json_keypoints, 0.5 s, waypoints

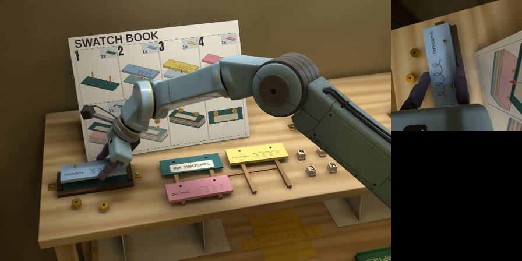R 571 565 46, 2 64 -77, 100 -1 2, 51. Base. Camera -271 527 763, 77 -17 -62, -22 -98 0
{"arm": {"points": [568.3, 488.7, 138.0, 535.5, 565.5, 44.9, 606.3, 564.7, 46.2]}, "base": [0.0, 0.0, 0.000]}

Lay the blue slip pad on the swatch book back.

{"arm": {"points": [568.4, 488.7, 125.2, 541.0, 565.6, 32.2, 601.0, 564.9, 33.4]}, "base": [0.0, -0.3, 0.000]}
